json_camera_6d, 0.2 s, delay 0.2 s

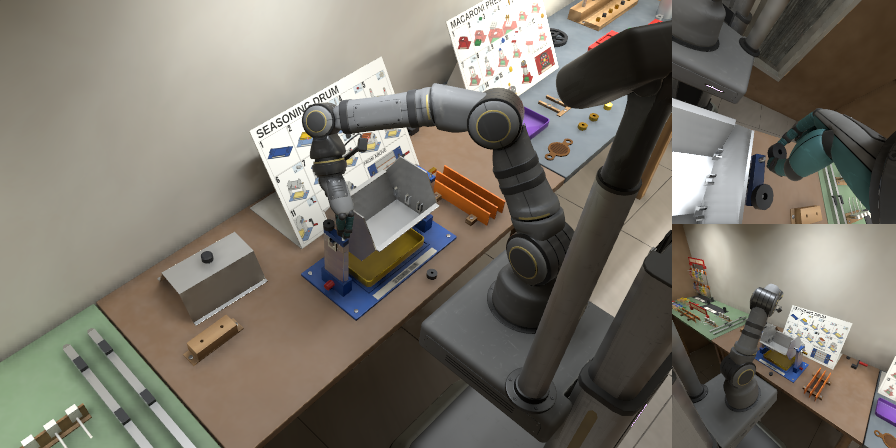R 13 10 1250, 0 70 72, 24 70 -68, 9, tips 13 24 104, 14 54 105, 6 37 53. Base. Camera 1116, -1 -69 -72
{"arm": {"position": [0.013, 0.010, 1.250], "rotation": [0.971, -0.171, 0.166, 0.238, 0.697, -0.676], "gripper": 0.009, "thumb": [0.013, 0.024, 0.104], "index": [0.014, 0.054, 0.105], "middle": [0.006, 0.037, 0.053]}, "base": [0.000, 0.000, 0.000]}

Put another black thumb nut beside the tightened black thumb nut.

{"arm": {"position": [0.016, 0.009, 1.255], "rotation": [0.970, -0.177, 0.167, 0.243, 0.697, -0.674], "gripper": 0.000, "thumb": [0.014, 0.037, 0.100], "index": [0.015, 0.041, 0.101], "middle": [0.006, 0.037, 0.053]}, "base": [0.000, 0.000, 0.000]}
